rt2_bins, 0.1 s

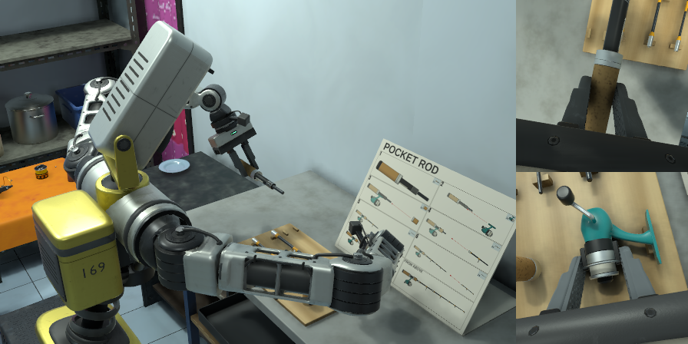R 464 -169 26, 0 60 -80, 100 0 0, 39. L 459 208 175, 24 -39 -89, -96 1 -26, 25. Base. Camera -353 -1099 936, 48 75 -45, 83 -55 -3

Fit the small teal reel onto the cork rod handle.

0 128 128 129 128 128 128 188 128 128 128 128 128 128 254 128 128 128
